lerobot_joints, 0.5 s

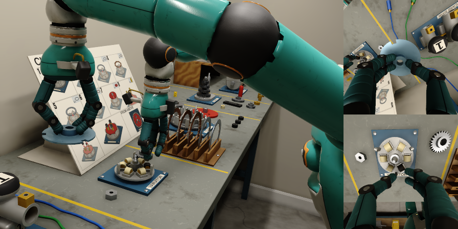R joints 143 13 -97 53 120 -84 158, 527 151 74, 0 0 -100, -4 -100 0, 17, tips 0 -18 146, 12 16 147, -12 16 147. L joints 146 69 -110 59 -62 96 65, 618 350 182, 0 -1 -100, 65 76 -1, 19, tips 0 18 143, 12 -18 145, -12 -17 145. Torso joints 342. Base. Camera 277 854 406, 27 -91 -30, -95 -31 10
{"right_j1.pos": 142.5, "right_j2.pos": 13.3, "right_j3.pos": -97.2, "right_j4.pos": 52.7, "right_j5.pos": 120.1, "right_j6.pos": -83.6, "right_j7.pos": 157.8, "right_grip.pos": 14, "right_thumb_x.pos": 0.0, "right_thumb_y.pos": -17.9, "right_thumb_z.pos": 145.6, "right_index_x.pos": 11.5, "right_index_y.pos": 16.4, "right_index_z.pos": 146.6, "right_middle_x.pos": -11.5, "right_middle_y.pos": 16.3, "right_middle_z.pos": 146.6, "left_j1.pos": 146.0, "left_j2.pos": 69.2, "left_j3.pos": -110.3, "left_j4.pos": 59.1, "left_j5.pos": -61.7, "left_j6.pos": 95.9, "left_j7.pos": 65.1, "left_grip.pos": 15, "left_thumb_x.pos": 0.0, "left_thumb_y.pos": 18.3, "left_thumb_z.pos": 143.2, "left_index_x.pos": 11.5, "left_index_y.pos": -17.8, "left_index_z.pos": 145.0, "left_middle_x.pos": -11.5, "left_middle_y.pos": -17.4, "left_middle_z.pos": 144.8, "t1.pos": 341.9, "forward.pos": 0.0, "left.pos": 0.0, "turn_left.pos": 0.0}

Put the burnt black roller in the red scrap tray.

{"right_j1.pos": 141.2, "right_j2.pos": 13.2, "right_j3.pos": -97.5, "right_j4.pos": 53.7, "right_j5.pos": 119.1, "right_j6.pos": -82.1, "right_j7.pos": 158.4, "right_grip.pos": 14, "right_thumb_x.pos": 0.0, "right_thumb_y.pos": -17.9, "right_thumb_z.pos": 145.6, "right_index_x.pos": 11.5, "right_index_y.pos": 16.7, "right_index_z.pos": 147.0, "right_middle_x.pos": -11.5, "right_middle_y.pos": 16.7, "right_middle_z.pos": 147.0, "left_j1.pos": 146.1, "left_j2.pos": 69.2, "left_j3.pos": -110.3, "left_j4.pos": 59.0, "left_j5.pos": -61.7, "left_j6.pos": 96.0, "left_j7.pos": 65.1, "left_grip.pos": 3, "left_thumb_x.pos": 0.0, "left_thumb_y.pos": -11.7, "left_thumb_z.pos": 127.2, "left_index_x.pos": 11.5, "left_index_y.pos": 8.1, "left_index_z.pos": 133.0, "left_middle_x.pos": -11.5, "left_middle_y.pos": 7.5, "left_middle_z.pos": 132.9, "t1.pos": 342.0, "forward.pos": 0.1, "left.pos": -0.1, "turn_left.pos": 0.0}
